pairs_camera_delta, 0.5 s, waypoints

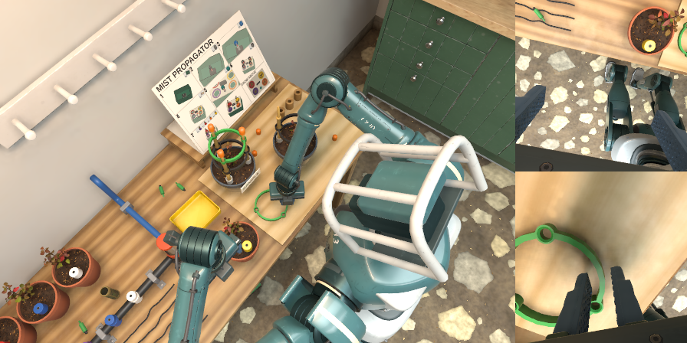R 102 104 1293, 8 44 90, 100 -7 -5, 22. L -85 219 830, 7 43 90, 64 -71 29, 110. Base. Camera 1258, -7 -43 -90

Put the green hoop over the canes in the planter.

R: position x=+1 y=+7 z=+15 rotation rx=+0.1 ry=+0.1 rz=-0.1 | L: position x=+0 y=+0 z=+0 | base forward=+0 left=+0 turn_left=+0.0
